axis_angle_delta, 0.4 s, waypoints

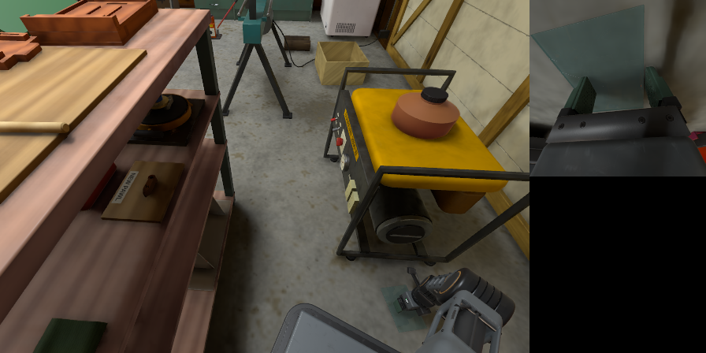R 494 -169 14, -1 2 -100, 56 -83 -2, 78. Base. Head 28 48. Camera 9 204 1042, 59 31 -74, 47 -88 0

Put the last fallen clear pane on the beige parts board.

position: -3.2 -1.8 -0.3; rotation: -0.03 0.02 -1.00 8.7
base: 0.0 0.0 0.0
head: -0.1 0.0
